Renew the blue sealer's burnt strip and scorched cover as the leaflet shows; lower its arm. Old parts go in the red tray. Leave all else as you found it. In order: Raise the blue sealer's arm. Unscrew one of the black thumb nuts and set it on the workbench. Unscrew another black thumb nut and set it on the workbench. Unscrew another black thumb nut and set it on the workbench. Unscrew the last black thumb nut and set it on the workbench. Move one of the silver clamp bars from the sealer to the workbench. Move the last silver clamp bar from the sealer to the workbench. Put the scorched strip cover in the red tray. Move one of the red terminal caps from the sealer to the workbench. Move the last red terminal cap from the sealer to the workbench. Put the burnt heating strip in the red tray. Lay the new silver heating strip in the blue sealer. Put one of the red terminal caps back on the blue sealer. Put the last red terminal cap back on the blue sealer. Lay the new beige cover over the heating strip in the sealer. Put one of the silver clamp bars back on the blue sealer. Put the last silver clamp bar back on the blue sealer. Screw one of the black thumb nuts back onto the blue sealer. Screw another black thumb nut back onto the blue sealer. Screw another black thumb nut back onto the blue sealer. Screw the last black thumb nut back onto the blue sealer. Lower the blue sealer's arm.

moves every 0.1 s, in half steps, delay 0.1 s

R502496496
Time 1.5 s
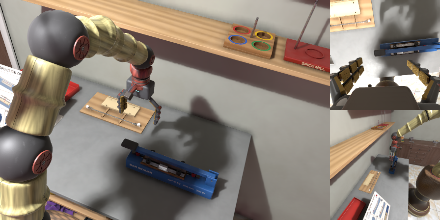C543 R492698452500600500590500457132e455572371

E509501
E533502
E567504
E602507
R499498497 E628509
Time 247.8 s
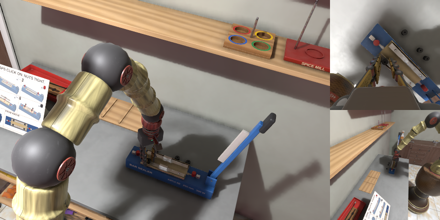C543 R505746438500600500585500553027e475593381

R499496496500372500500
R500496498500372500500
R501498498500372500482
R500498498500382500500
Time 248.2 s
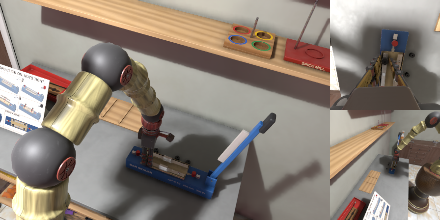C543 R505745438500600500501500600027e475593381

R500496498500400500500
R500496498500438500500
hold
hold
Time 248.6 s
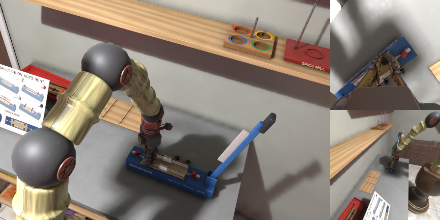C543 R505746438500600500446500584020e475593381

hold
hold
hold
R501496498500550500500
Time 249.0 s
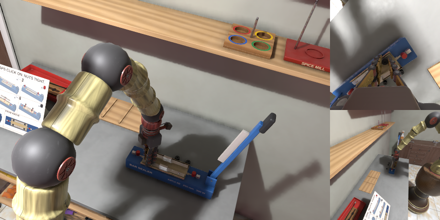C543 R505746438500600500446500584019e475593381

R501496498502598500500
R501496498502626500500
R500496498500628500500
R500496498500630500500
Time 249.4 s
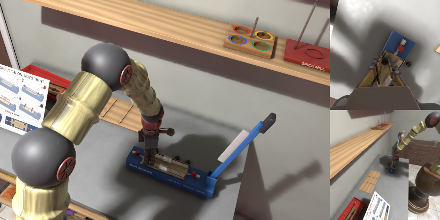C543 R505746438500600500507500600019e475593381

R500496498502630500500
R500496498502628500500
R500496498502628500500
R500496498502630500500
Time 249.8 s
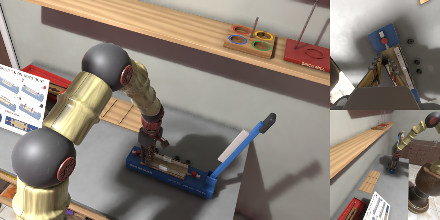C543 R505746438500600500582500557019e475593381

R500496498502630500500
R500496498500628500500
R500496498500628500500
R500496498502630500500
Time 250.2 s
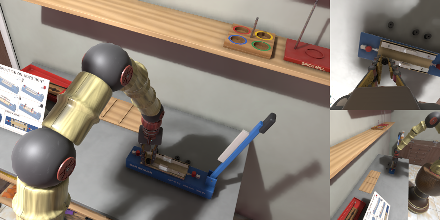C543 R505746438500600500598500482019e475593381

R500496498502630500500
R500496500500628500500
R502496500500628500500
R502496500500630500500
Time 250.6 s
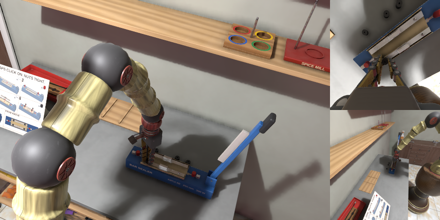C543 R505746438500600500538500408019e475593381

R502496500500630500500
R502496500500628500500
R501496498500628500500
R501496498500628500500
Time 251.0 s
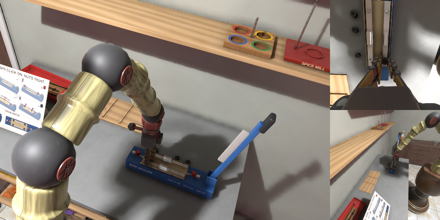C543 R504746438500600500462500408019e475593381

R501496498500628500510
R501496498500618500508
R501496498500600500500
R501496498500562500500
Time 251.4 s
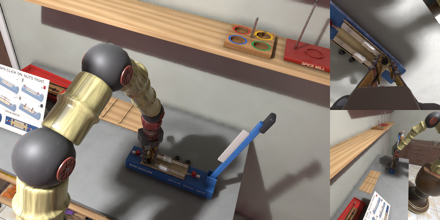C543 R505746438500600500405500469019e475593381

hold
hold
hold
hold
hold
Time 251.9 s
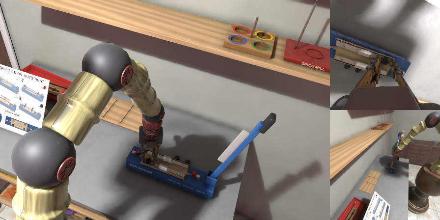C543 R505746438500600500400500496027e475593381

R500496498500450500500
R500496498500402500500
R500496498500374500500
R500498498500372500500
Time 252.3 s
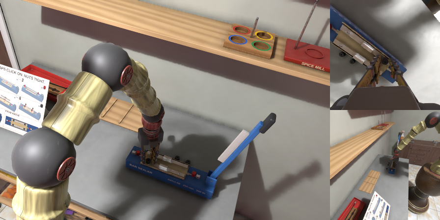C543 R505745438500600500416500446027e475593381

R501498498500370500500
R501498498500370500500
R501496498500372500500
R500496498500372500500
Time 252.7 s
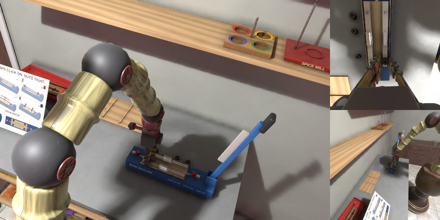C543 R505746438500600500490500400027e475593381

R500496498500372500500
R501498498500370500500
R501498498500370500500
R501496498500372500500
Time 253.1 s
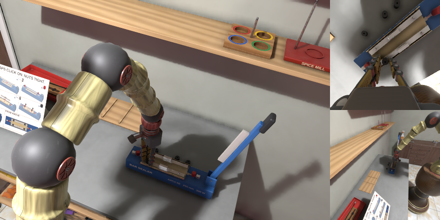C543 R505746438501600500563500422027e475593381

R500496498500372500500
R500496498500372500500
R499498496500372500500
R501498496500372500500
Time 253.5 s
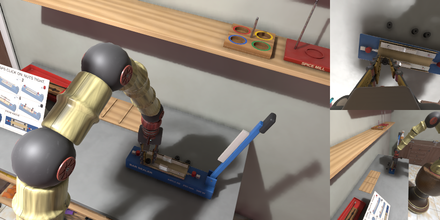C543 R504746438500600500599500511027e475593381

R501498498500370500500
R501496498500370500500
R500496498500372500500
R500496498500372500500
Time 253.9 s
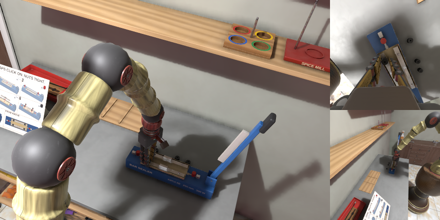C543 R505746438500600500554500584027e475593381

R500498498500370500500
R501496498500372500482
R501496498500384500500
R501496498500402500500
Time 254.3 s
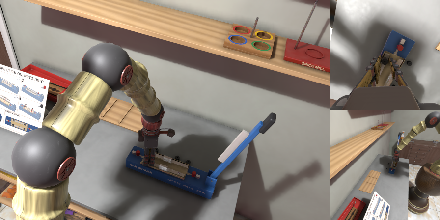C543 R505746438500600500480500598027e475593381

R500498498500438500500
hold
hold
hold
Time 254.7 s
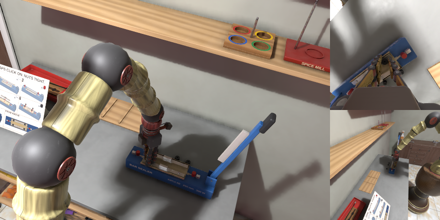C543 R505746438500600500446500584020e475593381

hold
hold
R501496496500550500500
R501496496500598500500
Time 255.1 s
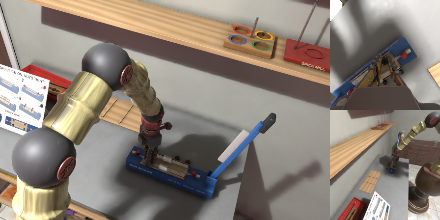C543 R505746438500600500447500585019e475593381

R501496496500626500500
R499496496500628500500
R499496496500630500500
R500496498500628500500
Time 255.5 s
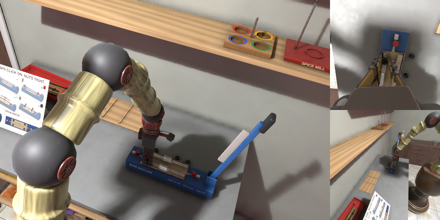C543 R505746438500600500540500592019e475593381

R500496498500628500500
R500496498500628500500
R500496498500630500500
R500496498500630500500
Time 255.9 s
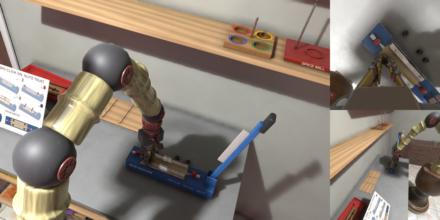C543 R505746438500600500596500527019e475593381

R500496498500630500500
R500496500500628500500
R500496500500628500500
R500496500500628500500
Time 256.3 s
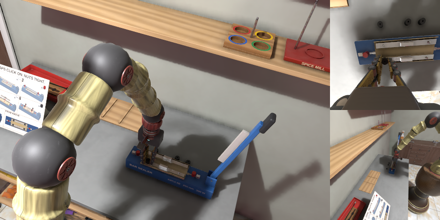C543 R505746438500600500581500442019e475593381

R500496500500630498500
R500496500500630498500
R500496500500630498500
R502496500502628500500
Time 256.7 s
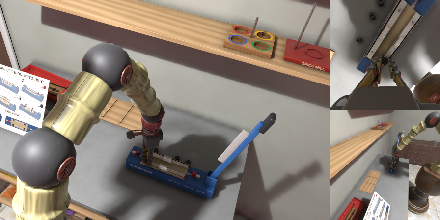C543 R504746438500600500517500401019e475593381

R502496500502630500500
R502496500502630500500
R502496500500630500500
R501496498500628500500
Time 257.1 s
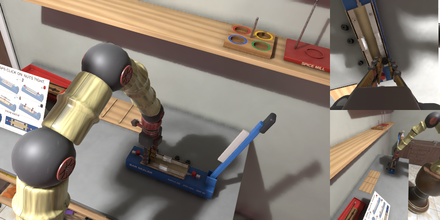C543 R504746438500600500427500432020e475593381

R501496498500620500500
R501496498500604500500
R502492500502564500500
R502490500501528498500
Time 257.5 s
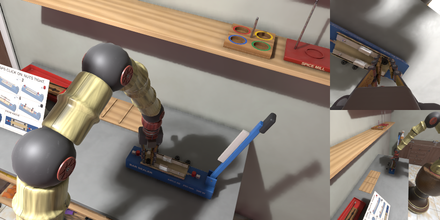C543 R504746438499600500400499493019e475593381

R501488498
hold
R501488498500500500500
hold
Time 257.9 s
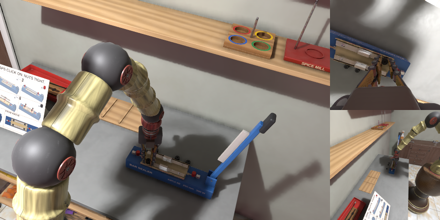C543 R504746438500600500400500496019e475593381

hold
R501488498500500500511
hold
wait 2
R501500496
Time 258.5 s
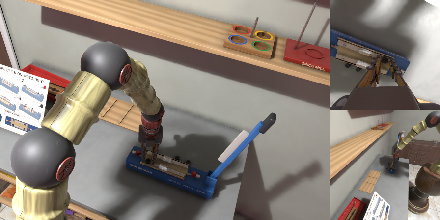C543 R505744438500600500400500496030e474592380

hold
hold
R499498496
hold
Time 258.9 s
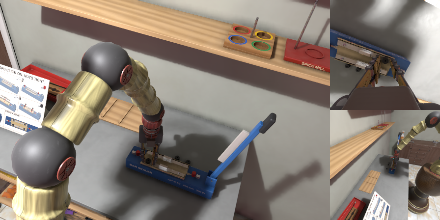C543 R505745438500600500400500496030e475593381

hold
hold
R500482498
R501466498500498500503
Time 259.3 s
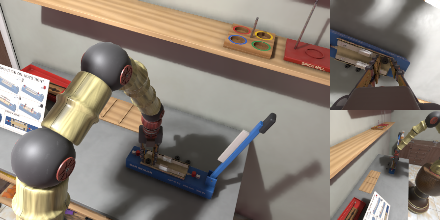C543 R505745438500600500400500496030e475593380

R511462502500486500500
R523474503500468500500
R546486513500434500500
R567494521500404500500
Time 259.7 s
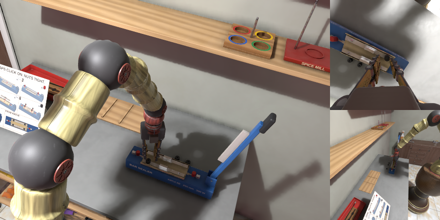C543 R507739439501600500402501481031e474590378

R580498524500386502500
R582498523500380500500
R584496523502376500500
R581496521502376500500
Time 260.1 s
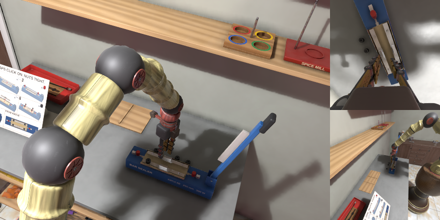C543 R523739444500600500444500417033e482594381

R582494523500376500500
R582498523500378498500
R582504525501378498500
R577516522502382500500
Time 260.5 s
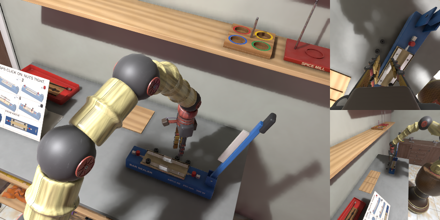C543 R540739449499600500525500403033e491601384

R562542518502404500500
R542566512501432498500
R520568505501464498500
R507550502501486498500
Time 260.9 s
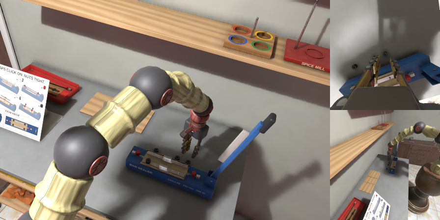C543 R551749453499600500576500435033e499611389

R498524499
hold
hold
hold
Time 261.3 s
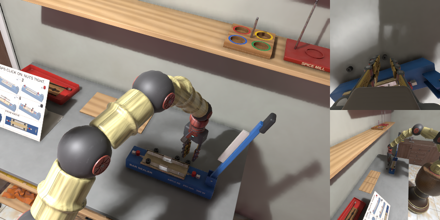C543 R552754453500600500577500437033e501616390

hold
hold
hold
R500508498
R500520498
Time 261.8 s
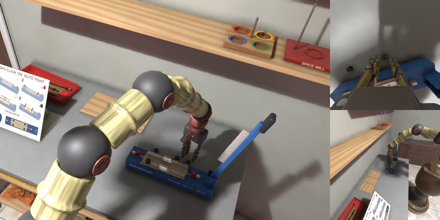C543 R552754453500600500577500437033e501616391

R498536499
R498540499500498500476
R498536499
R500526498
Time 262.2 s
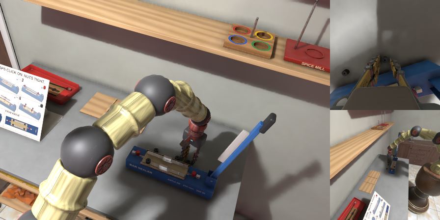C543 R552762453500600500578500437033e502620392

R500512498
hold
hold
hold
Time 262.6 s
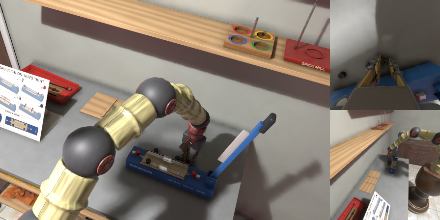C543 R552764453500600500578500437020e503623393

hold
hold
hold
R498480499
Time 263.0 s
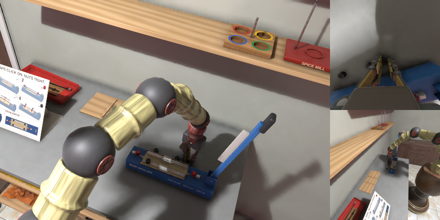C543 R552765453500600500578500437020e503623393

R498462499
R500432500
R500414498500496500500
R496398493500476500500
